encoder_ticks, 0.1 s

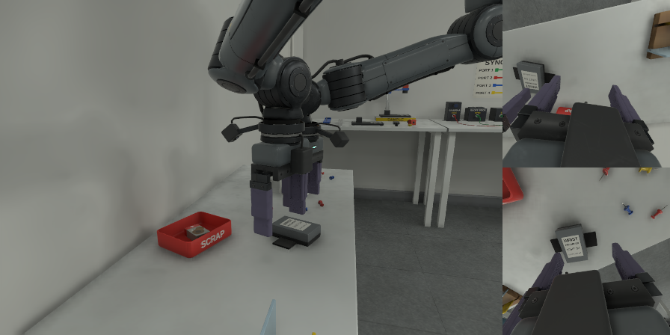R joints -4 -1 -39 80 17 -77 25, 319 -15 84, 1 0 -100, -4 -100 0, 94. L joints 2 31 -42 98 -64 -64 -74, 265 168 112, 0 0 -100, 3 100 0, 94. Torso joints 647. Base. Camera 16 596 318, 56 -79 -25, -82 -58 -2
2003,2034,1603,2960,2236,1173,2332,94,2065,2398,1573,3165,1317,1321,1202,94,647,0,0,2048

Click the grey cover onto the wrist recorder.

1976,2074,1626,3062,2233,1114,2312,94,2065,2399,1573,3166,1317,1321,1202,94,647,0,0,2048
